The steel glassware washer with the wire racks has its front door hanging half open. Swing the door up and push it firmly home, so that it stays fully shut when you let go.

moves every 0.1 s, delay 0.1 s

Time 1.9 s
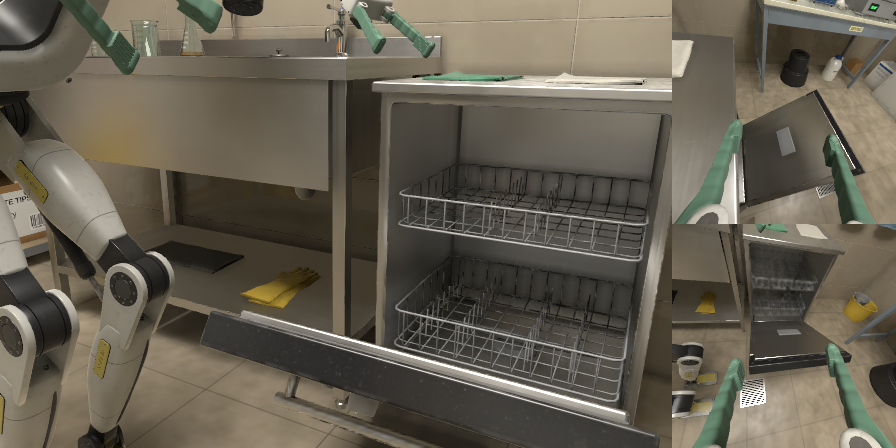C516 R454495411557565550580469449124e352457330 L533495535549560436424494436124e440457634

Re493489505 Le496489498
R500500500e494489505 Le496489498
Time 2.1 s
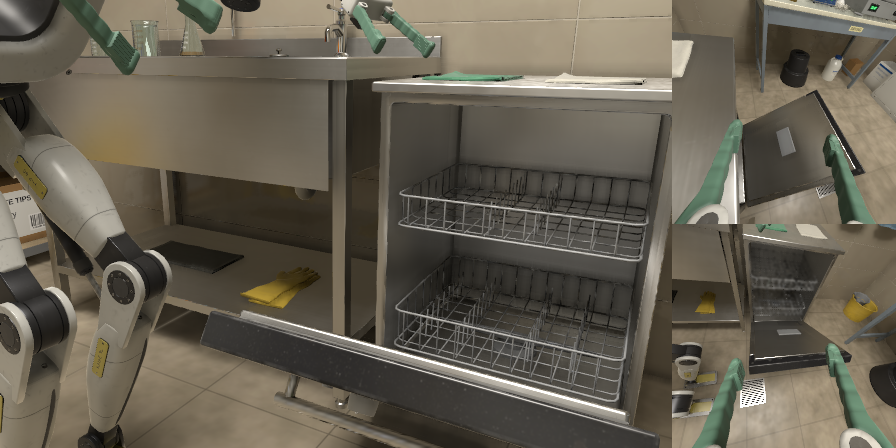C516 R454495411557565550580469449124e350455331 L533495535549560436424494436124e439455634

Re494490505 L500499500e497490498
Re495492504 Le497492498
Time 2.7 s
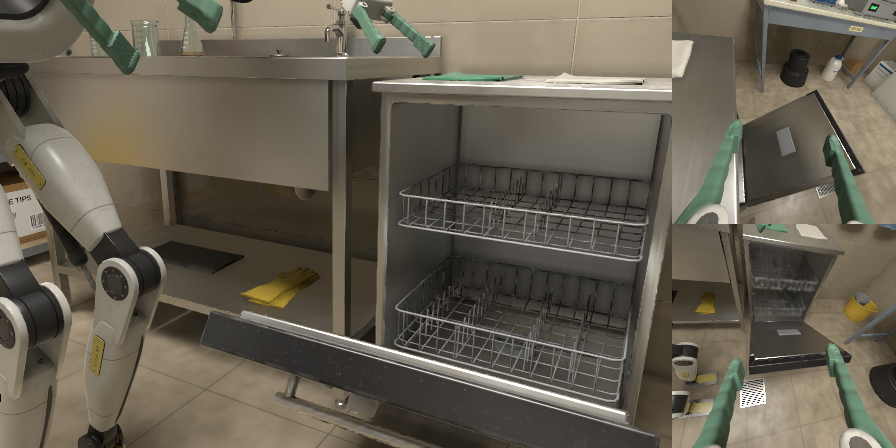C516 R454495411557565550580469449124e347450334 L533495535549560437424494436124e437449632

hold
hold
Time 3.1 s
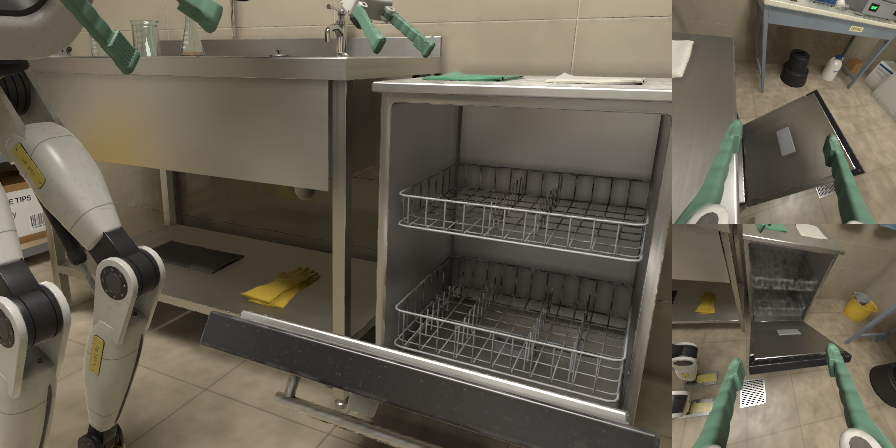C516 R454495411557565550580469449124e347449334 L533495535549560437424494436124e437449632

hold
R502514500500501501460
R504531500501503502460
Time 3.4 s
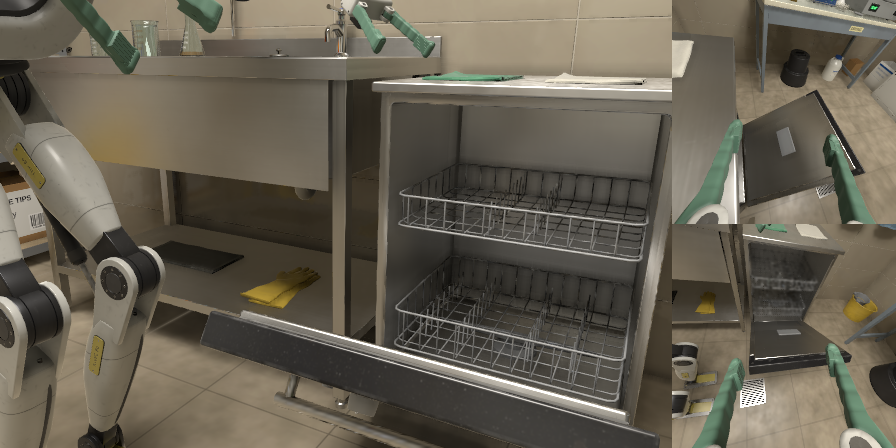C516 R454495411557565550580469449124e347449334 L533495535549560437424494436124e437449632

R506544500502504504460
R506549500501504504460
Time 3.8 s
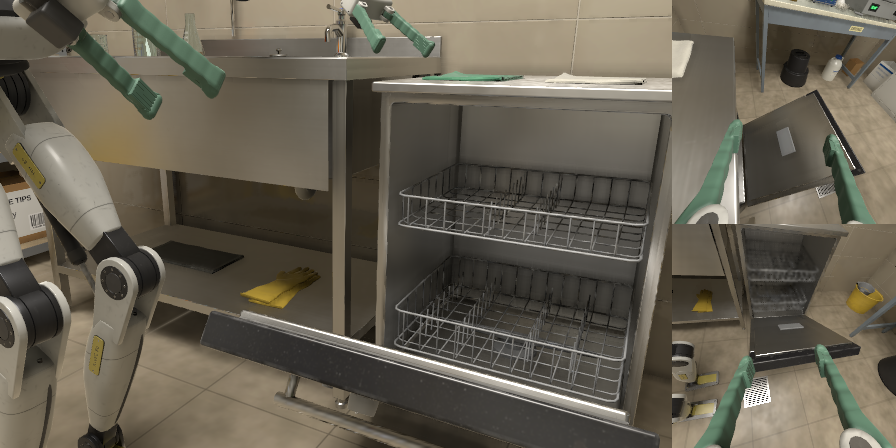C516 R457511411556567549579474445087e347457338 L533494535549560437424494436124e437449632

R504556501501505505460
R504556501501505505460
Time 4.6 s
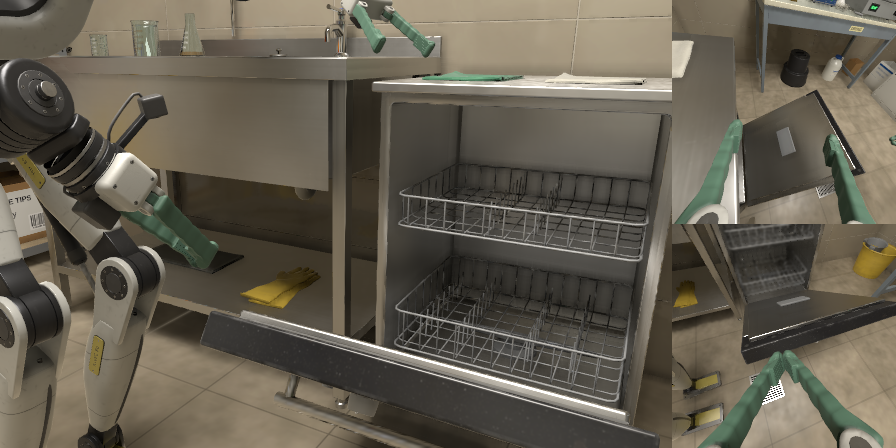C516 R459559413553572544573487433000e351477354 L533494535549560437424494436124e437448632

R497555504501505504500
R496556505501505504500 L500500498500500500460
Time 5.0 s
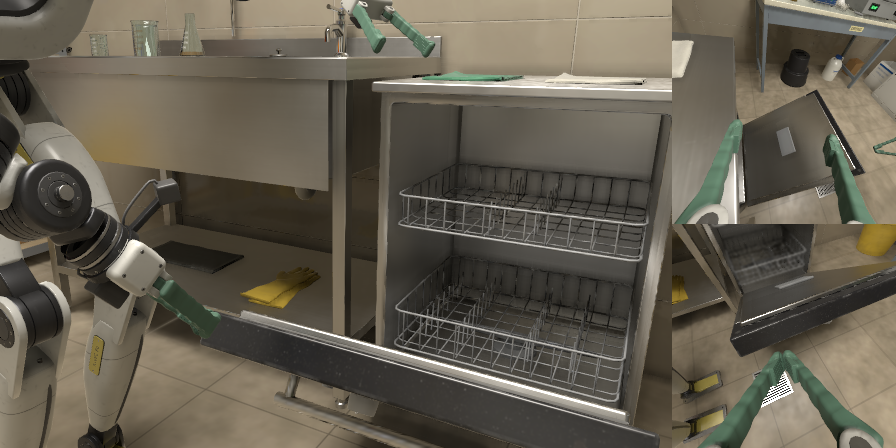C516 R458583415551575543569494428000e356485365 L533494535549560437424495436124e438448632

R499547511501504504500e526509525 L503509468506501499460
R502539511500503503500e527507524 L503509467506501499460
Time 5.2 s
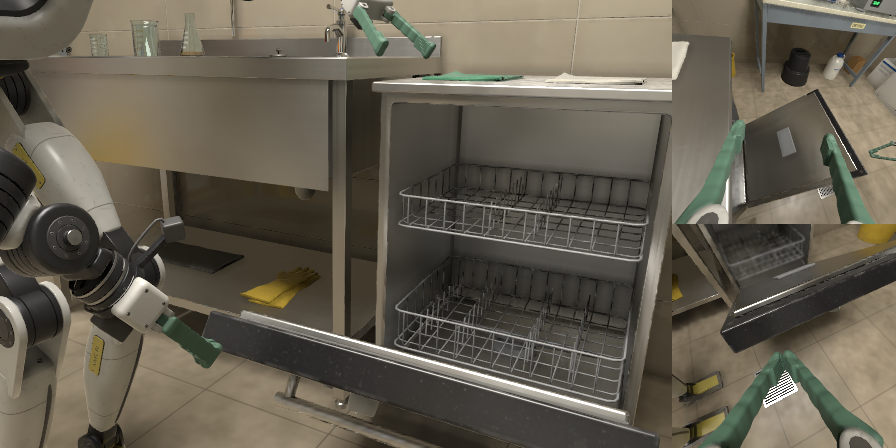C516 R457595417550576542567497426000e361488371 L533496529550561438424497436110e442448631

R502534513500503502500e527506525 L502508468506501499460
R505525515e524505523 L501508469505500499460
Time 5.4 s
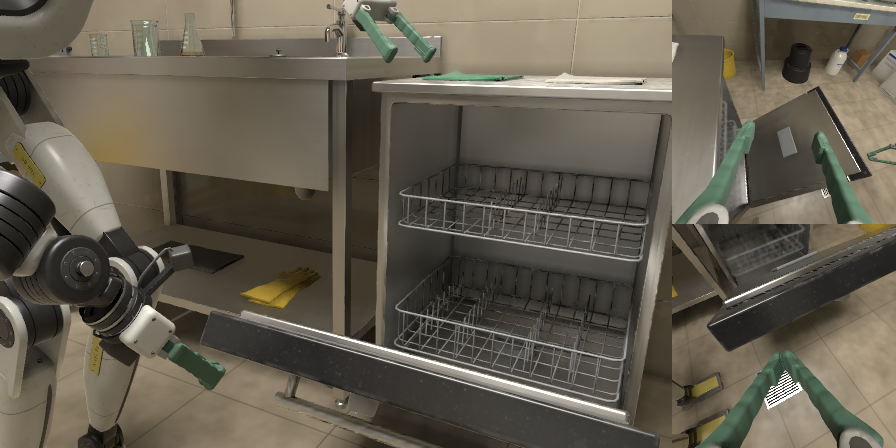C516 R458604419549576542565499424000e367490376 L534498522550564441423501436084e450447629

R508516517499501501500e519504521 L502508471505500499460e522522476
R508512519e518503521 L502509471505501499460e516535469
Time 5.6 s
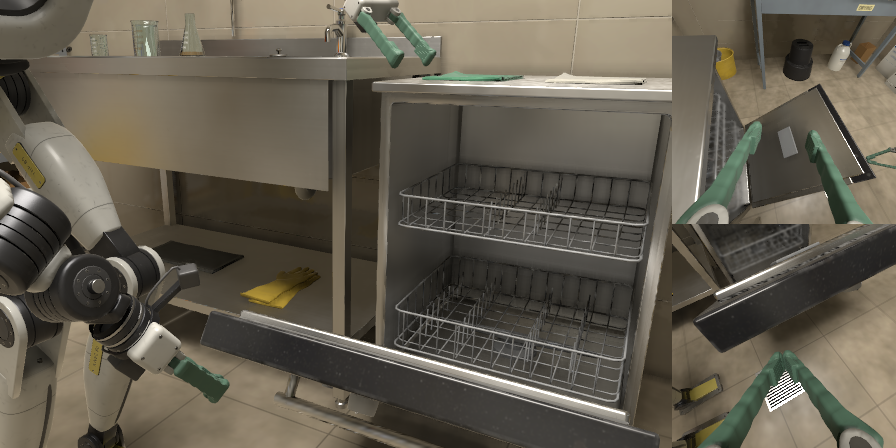C516 R459609423550576541564500423000e372491381 L534499516550566444423504436062e457449625

R508506519e514501516 L503509467505501499460e514545459
R509496517e507500506 L503511460507501498466e517547448
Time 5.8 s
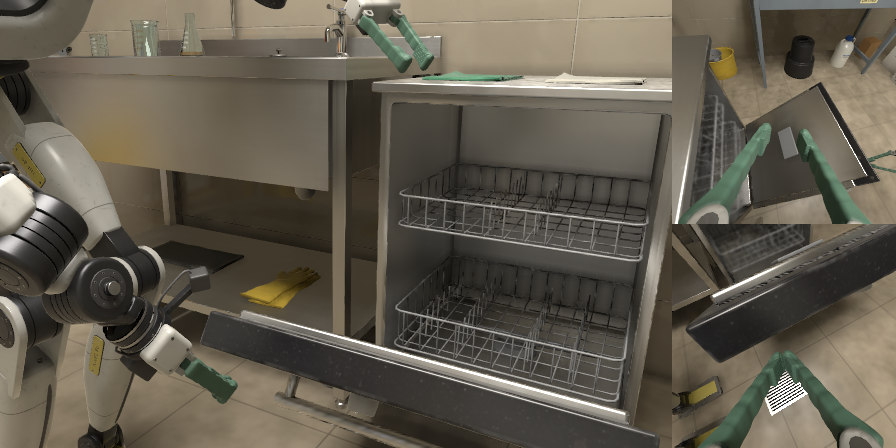C516 R460612427549577541564500423000e376491386 L535502510551567446423507437034e460456618

R509487516e500499496 L503513454508501498500e523539443
R510475518500501499500e495497487 L504514450509501498500e527529440
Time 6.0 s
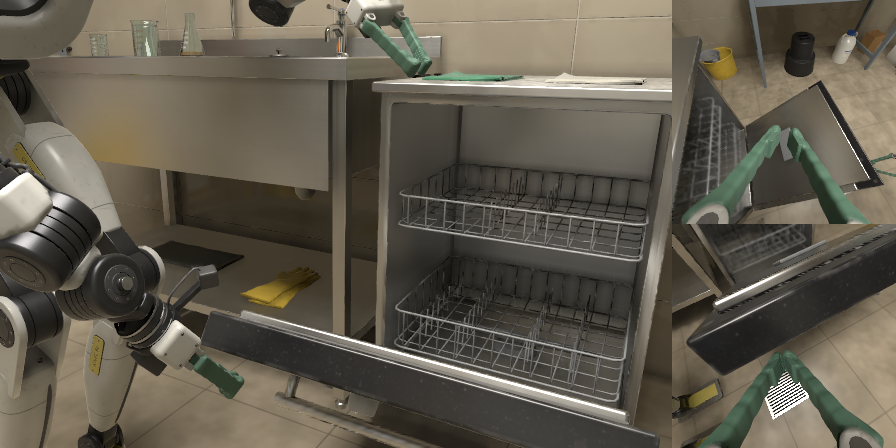C516 R462612430549577541564500423000e378491387 L535504501551569449423511438005e463466608

R511465521e493495483 L505515448509501498500e526523437
R516454531502500498500 L505515447509501498500
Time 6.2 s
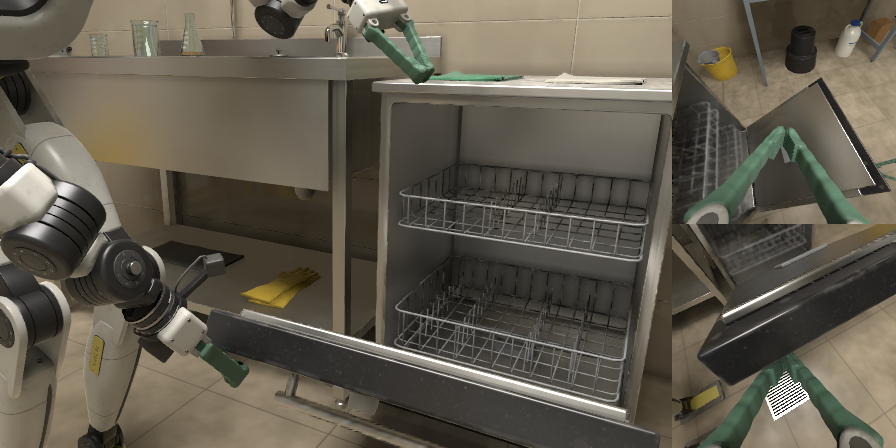C516 R463608433549578540564499423000e377491385 L536507491552571453422516439000e469473595

R518451534502500498500 L504516449509501498500
R519451536501500498500 L505517449509500498500
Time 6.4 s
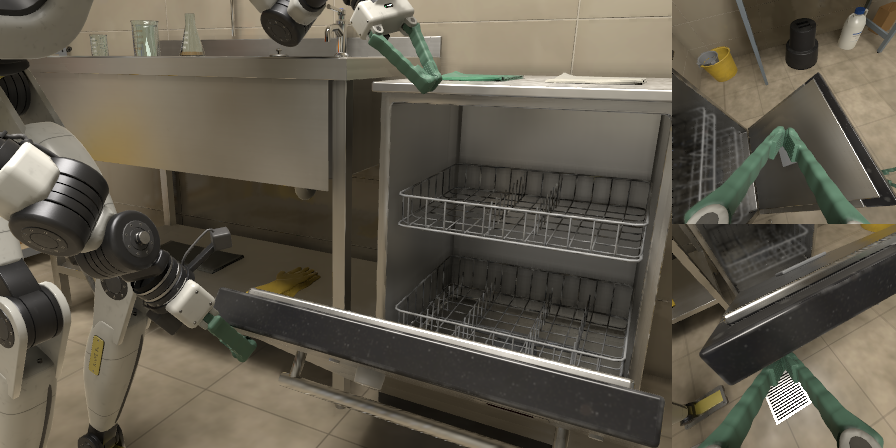C516 R466599438550577540563499423000e376490381 L537510479553574457422521441000e474477581

R520452537501500498500 L505518449509500498500
R521453538501500498500 L506519450509501498500
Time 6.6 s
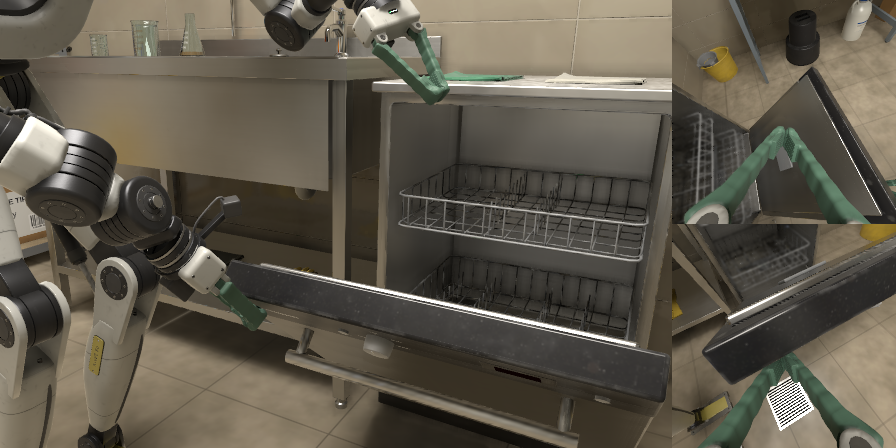C516 R470590444551576540564498423000e376488379 L538514468553576462422527443000e477479569

R521454540501500497500 L507521451509501498500
R522456541 L508525452509501498500
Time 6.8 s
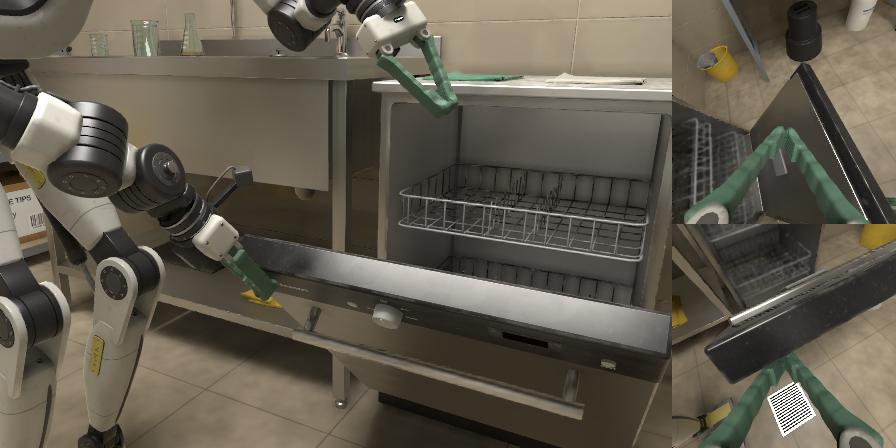C516 R474581451552575540564497423000e378488379 L540518457554577467422532446000e481479557

R522457542502500498500 L509529456509501498500
R524457545502500497500 L513535464508501498500
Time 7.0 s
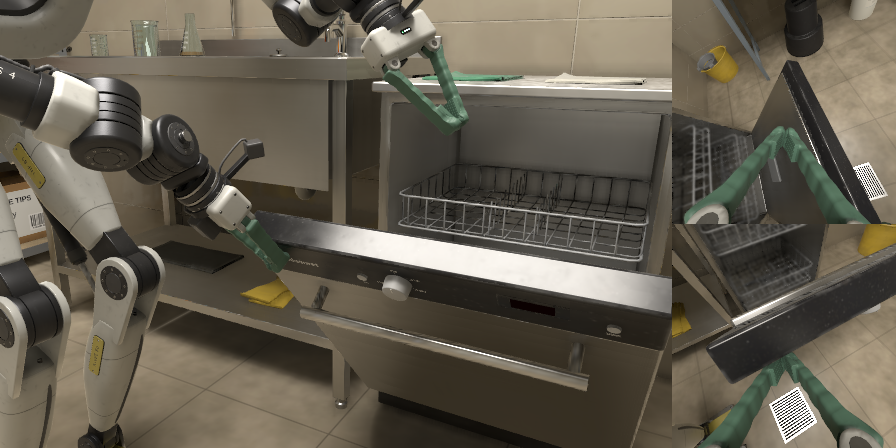C516 R478573458553575540563496423000e381487381 L541523446555579473422537449000e484476546

R524459545502500497500 L516541476507500498500
R524460546502500497500 L518546496506500498500
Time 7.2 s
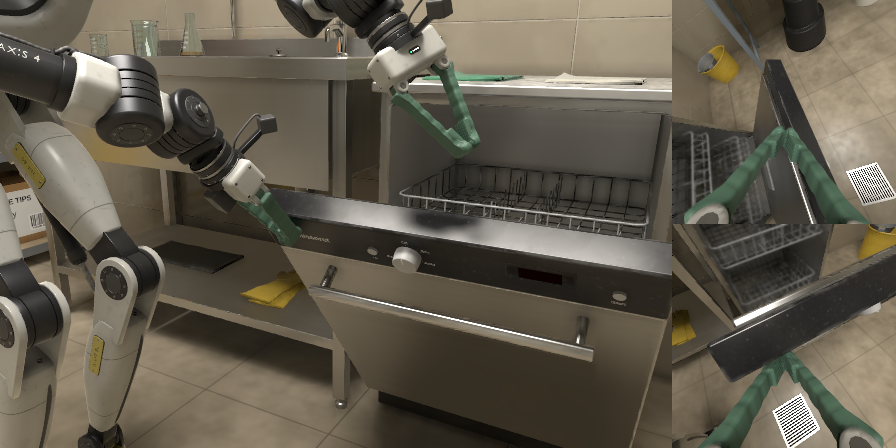C516 R482565466554574540563496422000e385487384 L544530438556580478422541452000e487471536

R524463545502500497500e521499528 L519545514504501498500
R522468542 L519536527
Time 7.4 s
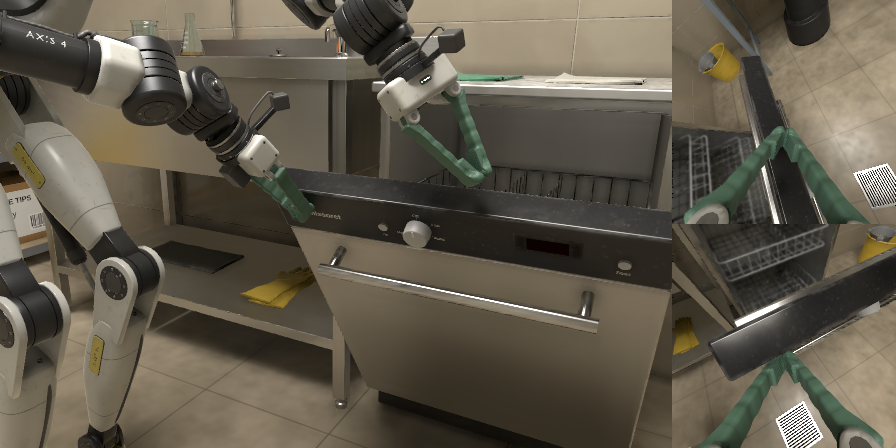C516 R487558475556573540563495422000e390486389 L548540436557580482423545454000e488469529

R517474533501500498500 L518521533500500500500
R509482519 L516505532500498500500e503502525
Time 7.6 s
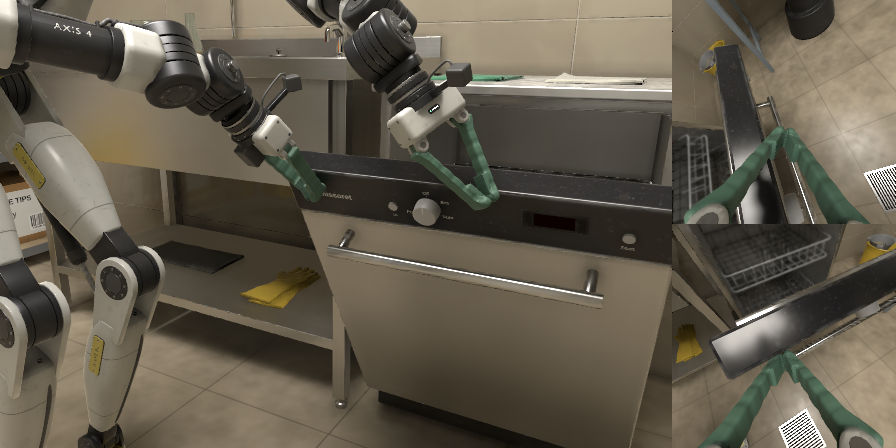C516 R492552483557572540562495422000e395486395 L552548441558580484424547456000e489468531

R501487504501499498540 L515492530499495499500
R490492486501499498540 L519483537499491498500
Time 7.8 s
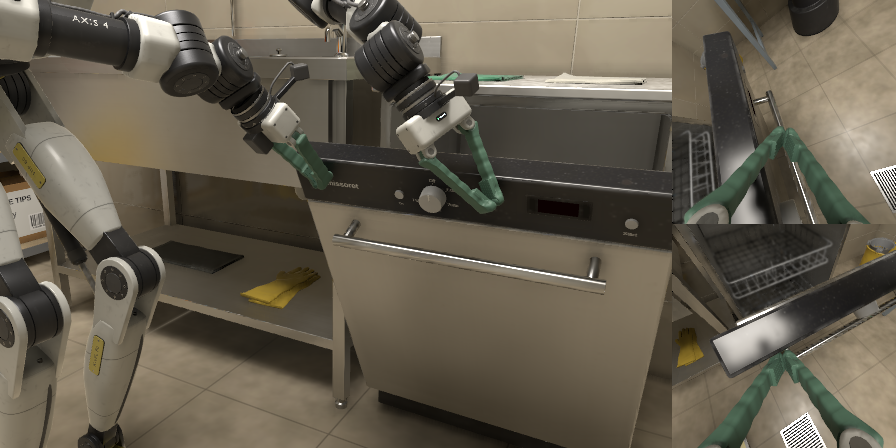C516 R494548487557572540562494422000e397485398 L555549447558580484424547455000e490468536

R480495471501500499540 L524479547500488498500
R472494463501500500540 L527477552500486498500
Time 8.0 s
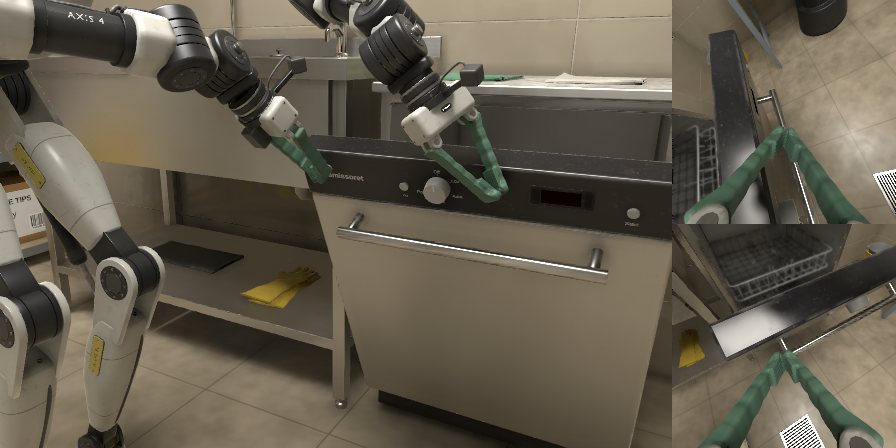C516 R492546485558570541563494422002e395485394 L558546452560579487427548451000e491468540

R468490459500500500540 L527478553499485497500
R466489458500500500540 L528479553499485497500
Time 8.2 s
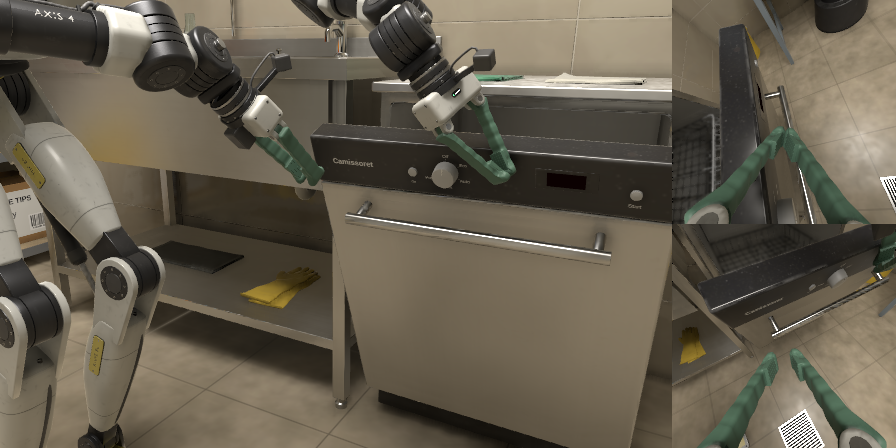C516 R487545477558570541562494422027e390485386 L564541462562578493433549444000e492467545

R468488460500500500540e466494462 L528481553500485497500e500499523
R472489466500499501540 L528483554500485497500
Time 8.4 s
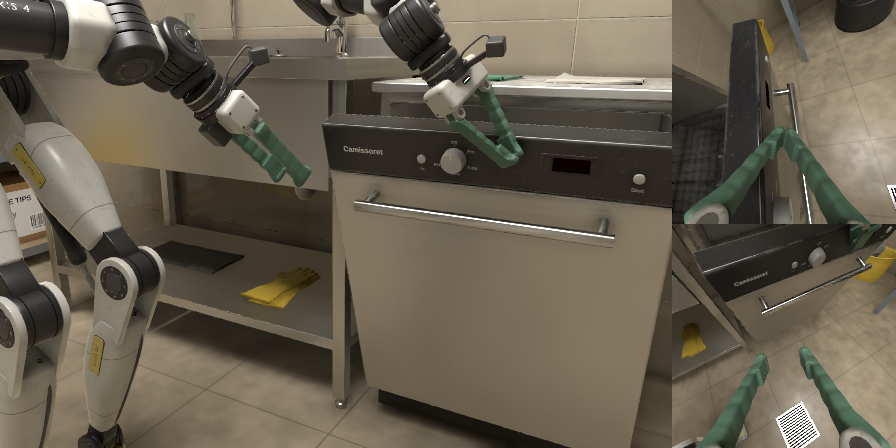C516 R479542468558570541562494422055e383484377 L569536472565576499440550437000e492467550

R478491474500499500540 L528484554500485497500
R486494483500500500540 L529486555500485497500
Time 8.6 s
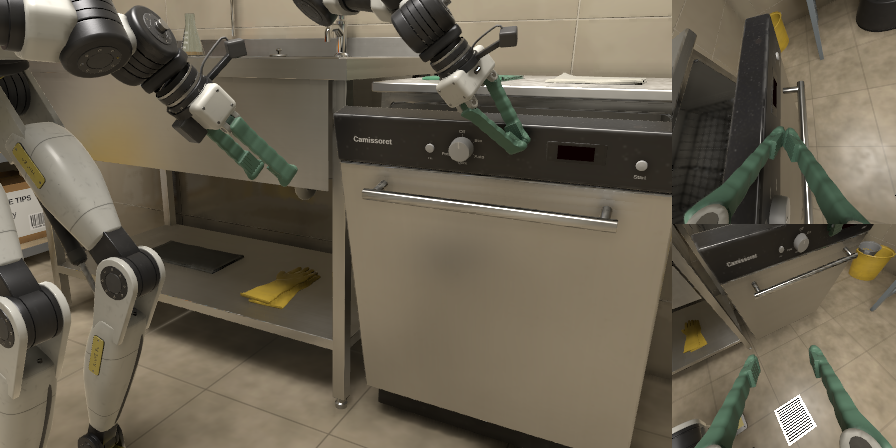C516 R473540460558570541562494422084e376483370 L575533482566575506448551432000e492466554

R492497491 L528488553501485497500
L526490551501485497500
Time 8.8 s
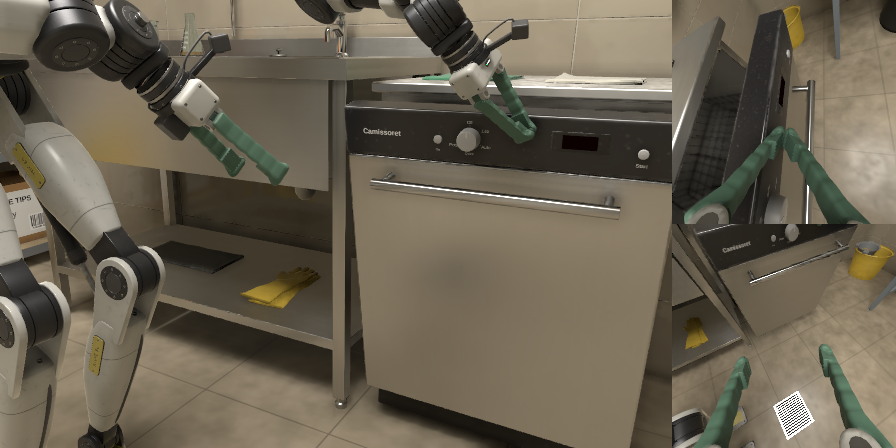C516 R469539456558570541563494422113e372482366 L581530492566574512456552427000e493465557

L522493543501487497500
R500500500 L517495534501490498500
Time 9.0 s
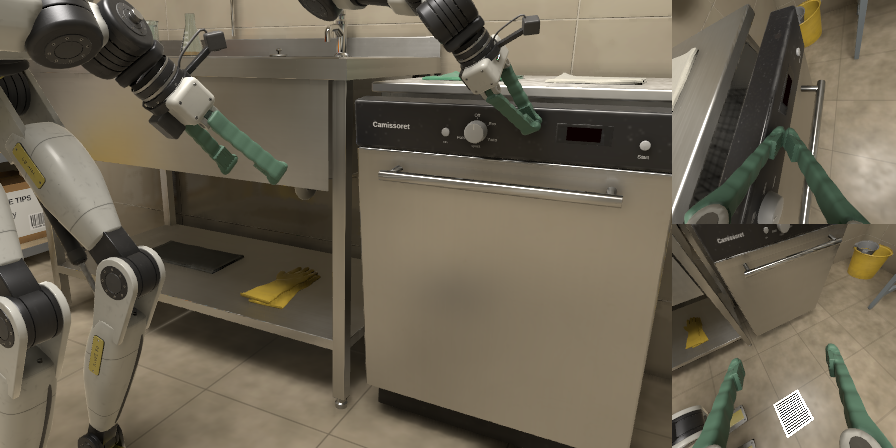C516 R469538455558570541562494422124e371481365 L586528502566572520465553423000e494464559

L513496527501493498500
L511497524501494498500
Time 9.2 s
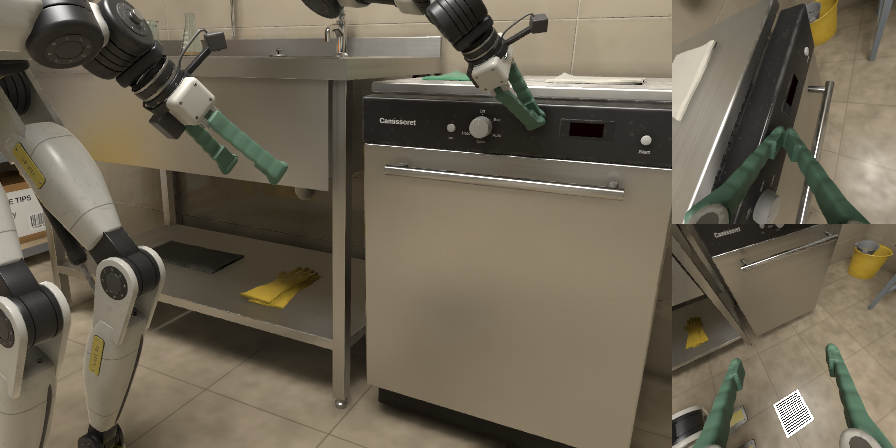C516 R469538455558570541562494422124e371481365 L590527509566571525471554421000e495462560

L511498523501494499500
L511498524501495499500
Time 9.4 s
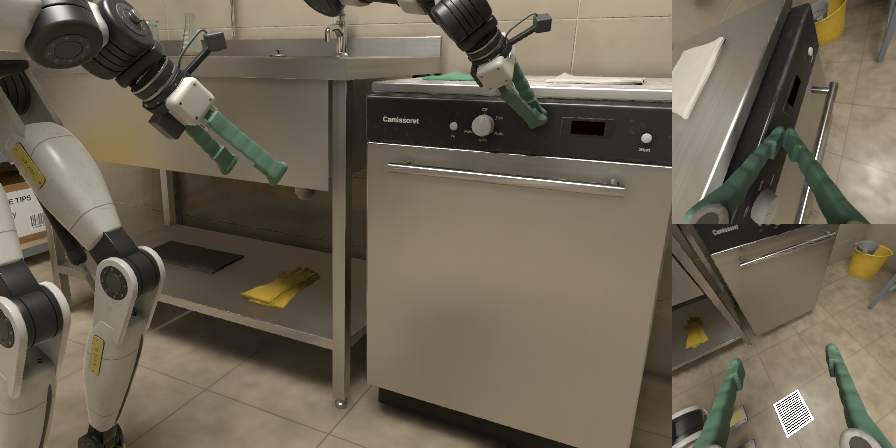C516 R469538455558570541562494422124e371481365 L592526512566570527474555420000e495462560

L511498524
hold
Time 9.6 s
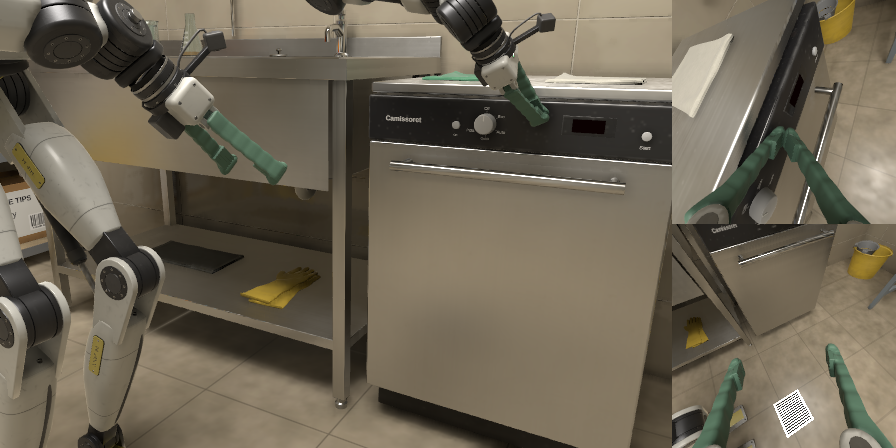C516 R469538455558570541562494422124e371481365 L594526517565570531478555420000e496461561

R500500500 L504501509
hold
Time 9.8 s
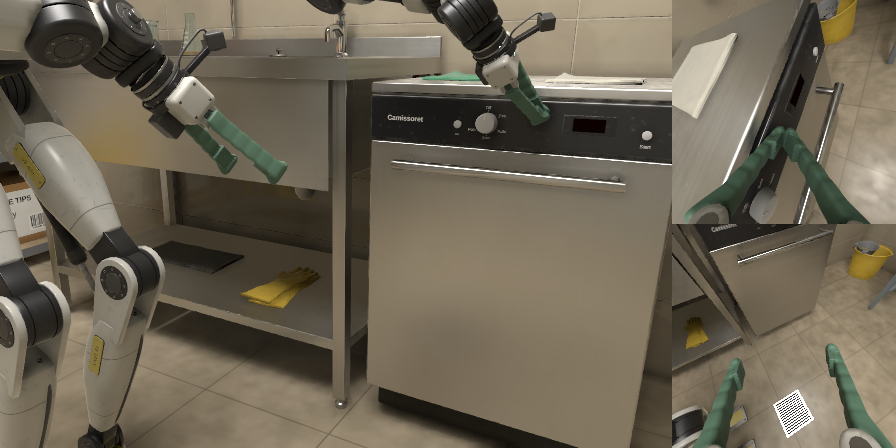C516 R469538455558570541562494422124e371481365 L595526517565570530478555419000e496460561

hold
hold
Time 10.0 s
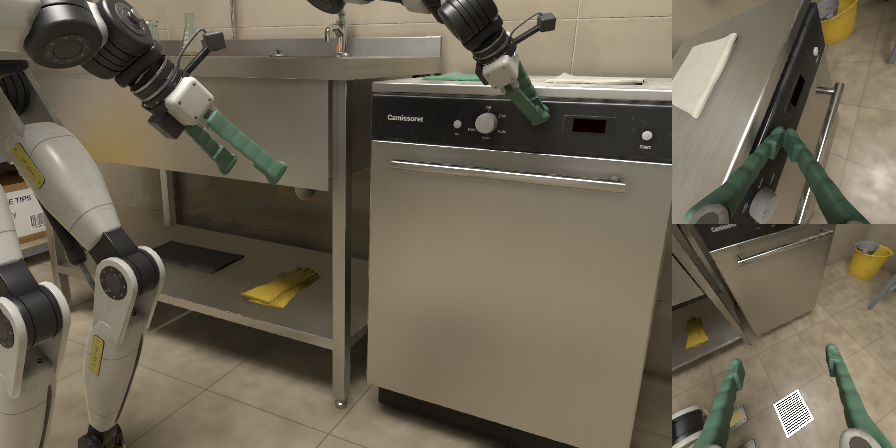C516 R469538455558570541562494422124e371481365 L595526517565570530478555420000e496460561

hold
R501500501
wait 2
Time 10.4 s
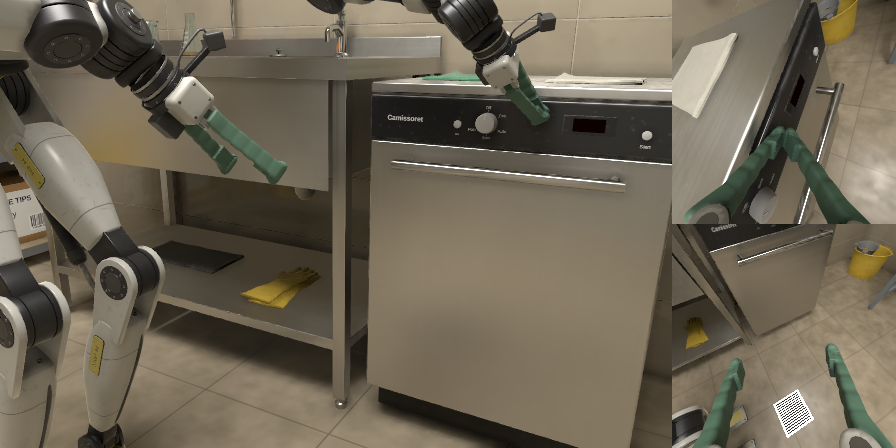C516 R469538455558570541562494422124e372481365 L595526517565570530478555419000e496460561

hold
L498500501
L492498492500499500540
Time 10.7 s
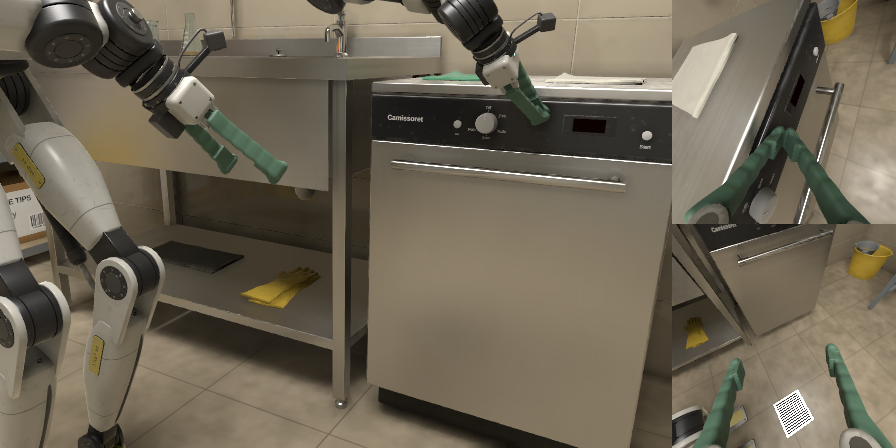C516 R469538455558570541562494422124e372481365 L595526517565570530478555419000e496460561

L483494479500500500540
L475489470500500500540e492513489
